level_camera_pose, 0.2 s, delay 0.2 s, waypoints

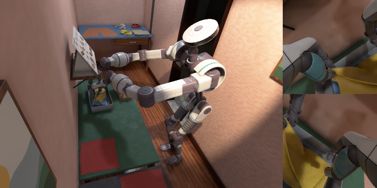R -384 1012 1382, -1 100 -1, -91 -1 -42, 22, tips 21 36 153, 30 79 154, 6 79 154. L -346 991 1202, -17 98 -5, 95 18 25, 0, tips 21 -44 154, 32 -64 155, 7 -64 154. Base. Camera 1110, 4 62 78, 100 -7 0
R404753595499600499409499458022t500500500i500500500m500500500 L413748551483598495595518525000t500500500i500500500m500500500 B500500500

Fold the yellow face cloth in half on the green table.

R404753596m500501500 L418747550t504467487i496523490m500509495
